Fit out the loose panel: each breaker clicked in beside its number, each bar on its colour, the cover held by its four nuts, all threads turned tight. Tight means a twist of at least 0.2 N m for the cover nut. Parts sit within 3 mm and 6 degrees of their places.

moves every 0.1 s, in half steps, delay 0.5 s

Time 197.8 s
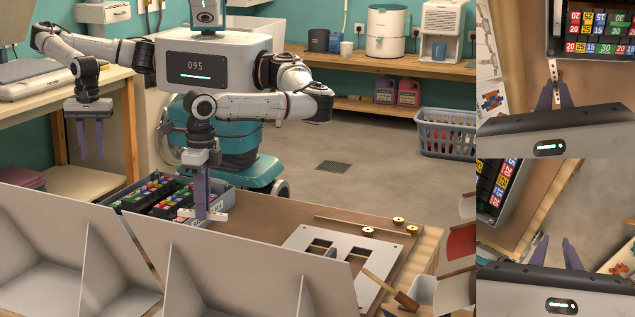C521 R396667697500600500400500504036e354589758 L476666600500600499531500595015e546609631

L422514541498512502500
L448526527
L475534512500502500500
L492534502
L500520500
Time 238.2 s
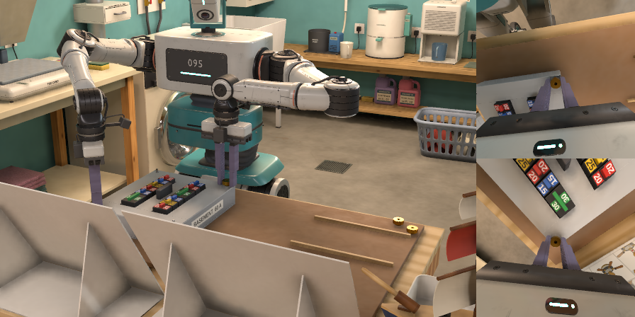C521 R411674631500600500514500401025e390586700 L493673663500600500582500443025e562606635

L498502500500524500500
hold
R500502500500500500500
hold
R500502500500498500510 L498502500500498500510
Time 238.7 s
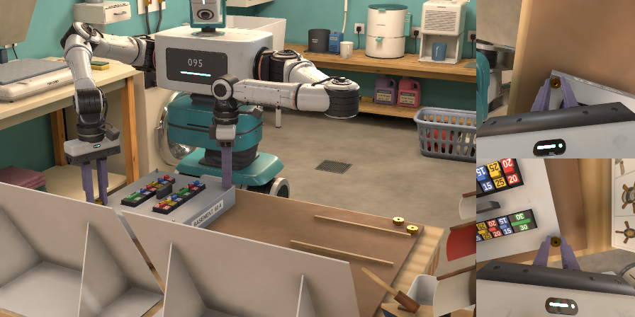C521 R411674631500600500418500443025e394582700 L493674663500600500487500401025e562607635

R500502500500498500509 L498502500500498500509
hold
hold
hold
hold
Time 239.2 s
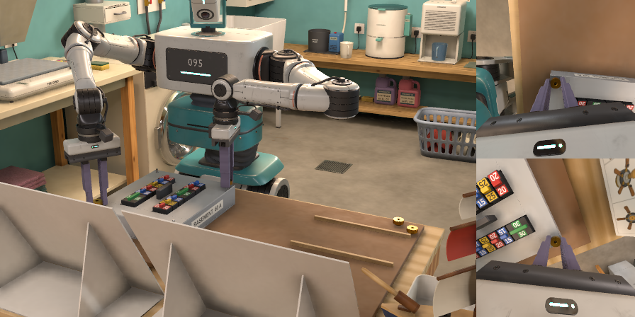C521 R411674631500600500412500452025e394581700 L493674663500600500476500403025e562607635

hold
hold
hold
hold
R500500500500492500500 L502500500500492500500
R500500500500452500500 L502500500500454500500
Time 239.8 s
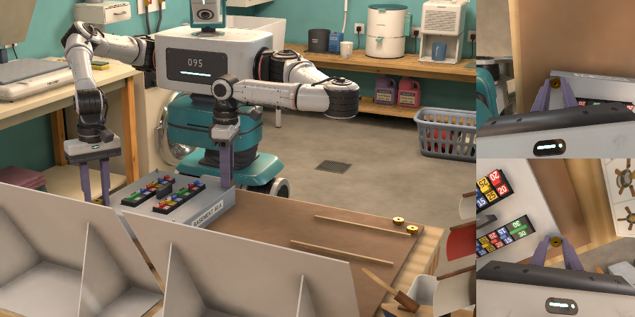C521 R411674631500600500413500451034e394582700 L493674663500600500476500403025e562607635

R500500500500408500500 L500500500500412500500e498496500
R500500500500388500500 L500500500500394500500
R500500500500386500500 L500500500500392500500
R500500498500386500500 L500500500500392500500
R500500500500384500500 L500500500500390500500e498498500
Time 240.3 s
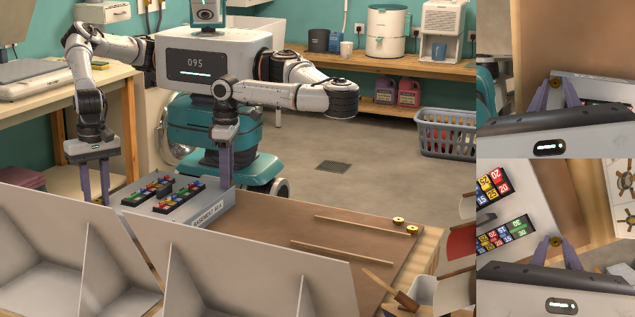C521 R411674631500600500416500445034e394582700 L493674663500600500483500401034e562607635

R500502500498384500500 L500500500500390500500
R500500500498384500500 L500500500500390500500
R500502500500384500500 L500500500500390500500
R500500500500386500500 L500500500500392500500e498498500
R500500500500386500500 L500500500500392500500
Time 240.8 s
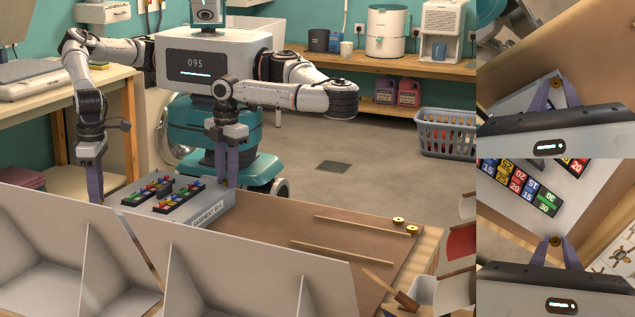C521 R411674631500600501506501400034e391586700 L493674663500600500574500433034e562608635

R500500500500384500500 L500500500500390500500
R500500500500384500500 L500500500500390500500
R500500500500392500500e498504500 L500500500500390500500e502496498
R500500500500434500500 L500500500500392500500
R500500500500478500500 L500500500498392500500
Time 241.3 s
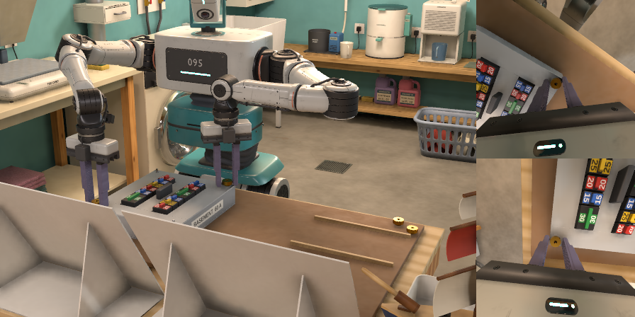C521 R411674631500600500592500460034e388590701 L493674663500600500595500530034e562608635

R500500500 L500500500500390500500
L500500500500390500500
L500500500500390500500e502498500
L500500500500392500500
L500500500500392500500
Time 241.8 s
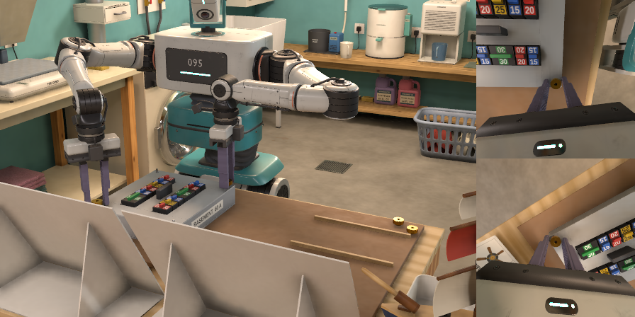C521 R411674631500600500590500543034e387592701 L493674663500600500522500597034e562608635

L500500500500390500500
L500500500500390500500e500496500
L500500500500390500500
L500500500500390498500
L500500500500392498500
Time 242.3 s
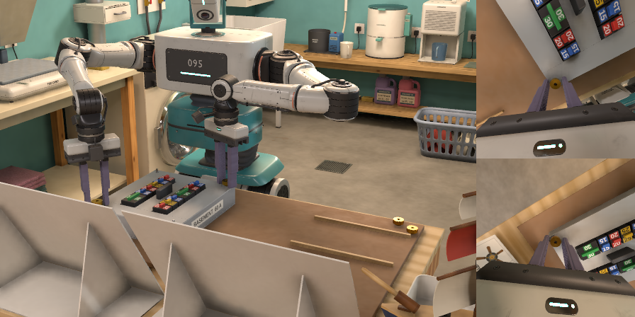C521 R411674631500600500590500543034e387592701 L493674663500600500427500569034e562608635

L500500500500392500500
R500502500500500500466 L500500500498398500466
L500500500500436500500
L500500500500478500500
L500500500
